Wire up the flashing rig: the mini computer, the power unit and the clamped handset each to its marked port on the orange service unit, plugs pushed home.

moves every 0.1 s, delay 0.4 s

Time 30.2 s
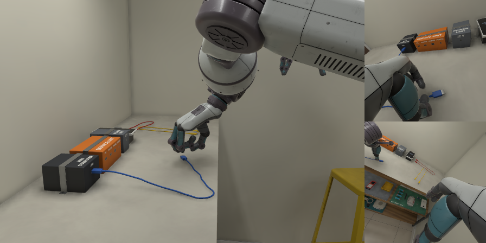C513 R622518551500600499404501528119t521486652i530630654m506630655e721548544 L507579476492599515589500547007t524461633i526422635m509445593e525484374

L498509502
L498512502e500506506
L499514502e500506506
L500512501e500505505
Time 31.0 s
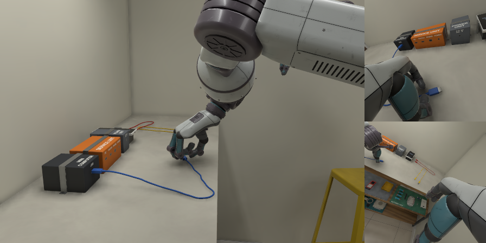C513 R622518551500600499404501529119t521486652i530630654m506630655e721548544 L506585477491598515588500547007t524461633i526422635m509445593e524488377

Li500501500
hold
Lt500500501
Lt500499500i500501500
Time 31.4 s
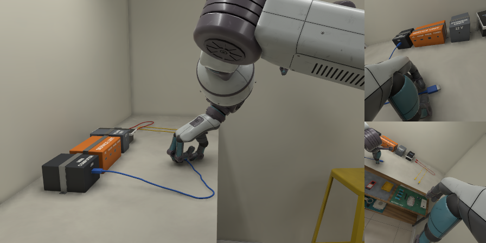C513 R622518551500600499404500529119t521486652i530630654m506630655e721548544 L506586477491598515588500547007t524461633i526422635m509445593e524489377

Lt500496500i500505500
hold
Lt500496500i500505500
Li500505500
Lt500497500
L500501500i501505500
Lt500497500i501505500
Lt500497500
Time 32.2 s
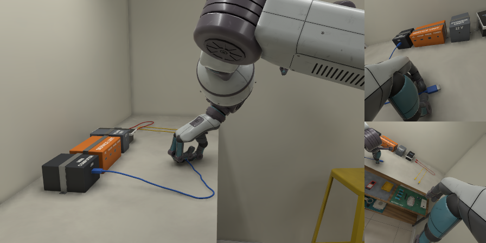C513 R622518551500600499404500529119t521486652i530630654m506630655e721548544 L506586477491598515588500547000t524457633i527428635m509445593e524489377

Lt500501500i499500500
Lt500498499i500503498m500500499
Lt501497499m500500497
Lm500501496
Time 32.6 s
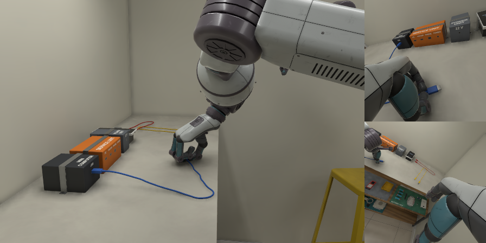C513 R622518551500600499404500529119t521486652i530630654m506630655e721548544 L506586477491598515588500547000t524454633i528434635m509445593e524489377

Li501504499m500500496
L499500500t501496498i501504498m500500496
L499496500i501505498m500500496
L499490500499499500500t501495498i501505497m500500496
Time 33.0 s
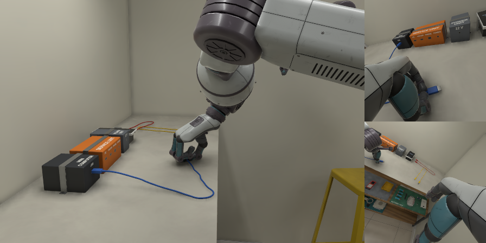C513 R622518551500600499404500529119t521486652i530630654m506630655e721548544 L506587477491598515588500547000t524454633i528434635m509445592e524489377

L498482498499495500500t500496498i500504498m500500496
L495476495500491500500t500497499i500503499m500500496
L486476488500483500500m500499497e503490499
L478481481500475500500e502495501
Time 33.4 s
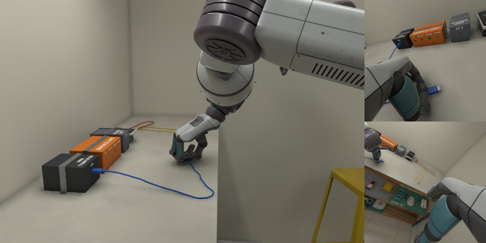C513 R622518551500600499404501528119t521486652i530630654m506630655e721548544 L506585477491598515588501547000t524454633i528435635m509446586e524488377

L474488477500472500500t501495498i501504498m500499499
L471494475499472500500t501494498m500500499e499504500
L469497474499472499500t501494497i501505497m500500498e498507501
L469499474499472500500t501493497i501506497e497511502
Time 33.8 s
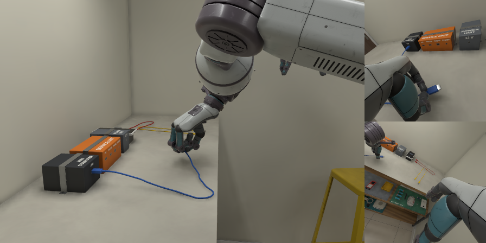C513 R622518551500600499404500529119t521486652i530630654m506630655e721548544 L502576473488598513577501564000t524454633i528435635m509445581e525484376

L469502475499472500500t501492496i501507496e497513503
L470505477499473500500
L473506483500476500500
L478510489499481500500
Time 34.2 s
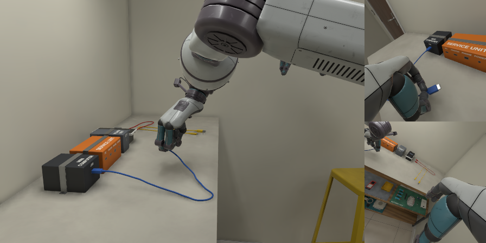C513 R622518551500600499404500529119t521486652i530630654m506630655e721548544 L489573462484598508544500590000t524453633i528435635m509444579e524488375

L484509495499489501500
L490508499500496501500
L496504500500499501500
Lt501494497i501505497
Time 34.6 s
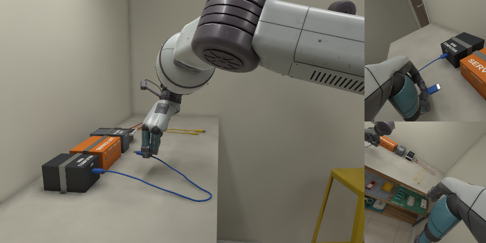C513 R622518551500600499404501529119t521486652i530630654m506630655e721548543 L478575454483599502511500599000t524453633i528435635m509444579e522493377

Lt501496498i501503498
Lm500500501
L499500500
L494499500502501497500t500496498
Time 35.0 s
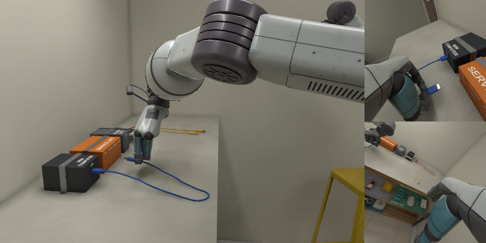C513 R622518551500600499404501529119t521486652i530630654m506630655e721548543 L473578452483599500500500600000t524453633i528435635m509444579e522498379

L489499501504502493500
L483499501505502491500
L480499501506503490500i500504498m500500501e499506501
L481499501505503492500
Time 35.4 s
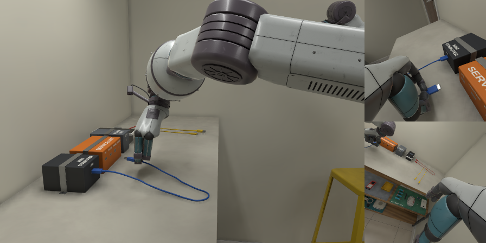C513 R622518551500600499404501529119t521486652i530630654m506630655e721548543 L472578452482598499500501600000t524453633i528435635m509444580e522498379

L484499501503502495500t501495498i501505498m500500499
L489499501502501498500t501494497i501506497
L492499501t501496498i501504498
L496499501501500500500
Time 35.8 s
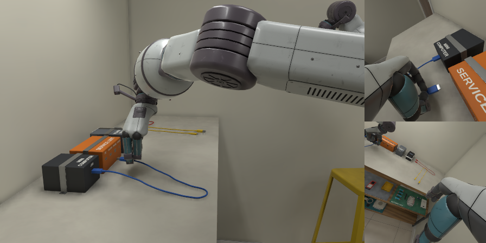C513 R622518551500600499404500529119t521486652i530630654m506630655e721548543 L466577453496600507503493600000t524453633i528435635m509444580e522500379

L499500500m500500501
hold
hold
L498500500
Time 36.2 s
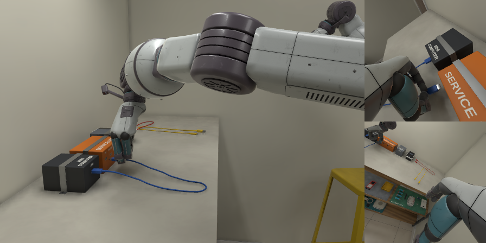C513 R622518551500600499404500529119t521486652i530630654m506630655e721548544 L461577454501599510504490599000t524453633i528435636m509444579e522503382

L496501499500499500500
L496502499
L497501500
L498500500
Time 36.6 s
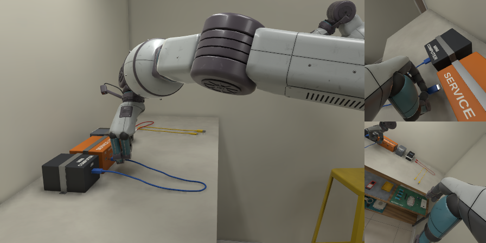C513 R622518551500600499404500528119t521486652i530630654m506630655e721548544 L461577454501599511504489599000t524453633i528435636m509444580e522503381

L499500500
L499500501500500499500
L498499502
L498499501500499499500
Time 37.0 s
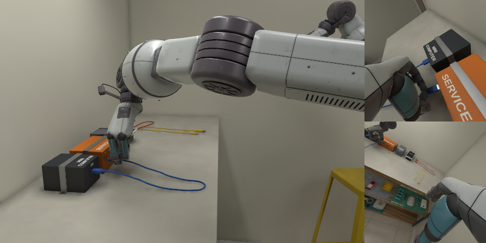C513 R622518551500600499404501529119t521486652i530630654m506630655e721548544 L459577453501599511504489599000t524453633i528435636m509444580e522504382

L497499500500498498500
L496499500500498497500t501495497i501505497
L494499500500498497500t501494497m500500499
L493499500t501493497i501506497e502509507
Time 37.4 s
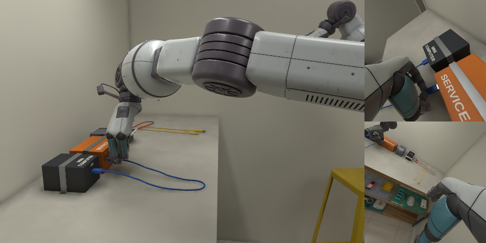C513 R622518551500600499404500529119t521486652i530630654m506630655e721548544 L459577454502599511503489599000t524453633i528435636m509444580e523505384

L491500500t502492496i501507496e502509505
L491501499i501508495e501508505
L491501499e501507506
L493502500t503492496e502504505
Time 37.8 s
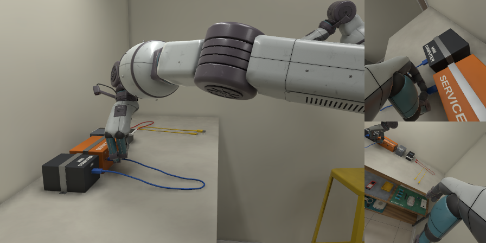C513 R622518551500600499404500529119t521486652i530630654m506630655e721548544 L458577454506599511500489599000t523453633i528435636m509444580e524506387

Le501503502
L497500499
L499501499
hold
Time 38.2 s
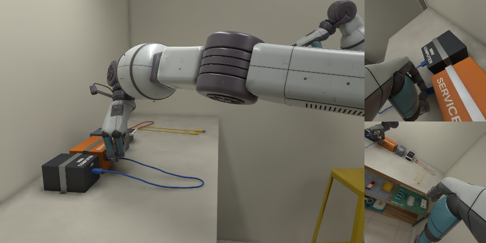C513 R622518551500600499404500529119t521486652i530630654m506630655e721548544 L457576454506599511500489599000t522453633i528435636m509444579e524510388

L499500500
hold
hold
hold
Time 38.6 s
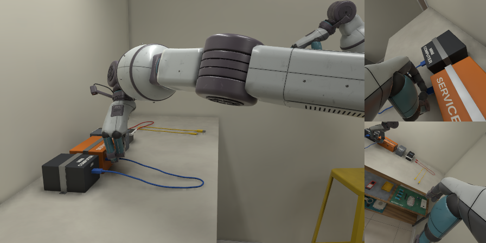C513 R622518551500600499404500528119t521486652i530630654m506630655e721548544 L457577454506599511500489599000t523453633i528435636m509444579e524510388

Ri499500500m500492500
Ri496500500m500468494
Ri493500499m501438471
Ri493500499m502437445
hold
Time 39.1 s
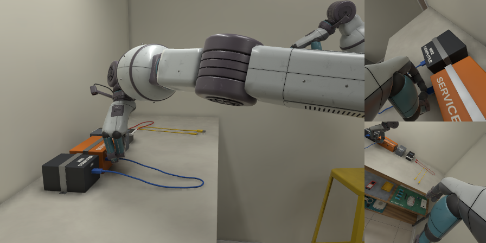C513 R622518551500600499404500528119t521486652i530630654m506630654e721548544 L457577454506599511500489599000t523453633i528435636m509444579e524510388

hold
Rm501497491
Rm501499493
hold
